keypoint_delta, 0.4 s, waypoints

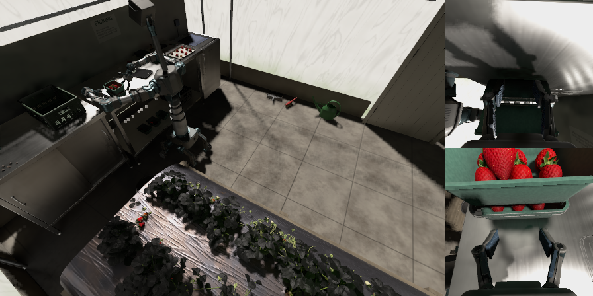R -1008 1151 1806, -37 71 -60, -85 0 52, 76. L -1108 1149 1644, 37 71 60, -85 0 52, 54. Base. Camera 1360, -1 76 65, 100 1 0

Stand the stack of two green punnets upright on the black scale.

R486503480503500501502501498 L514504519479500513519500489 B500500500
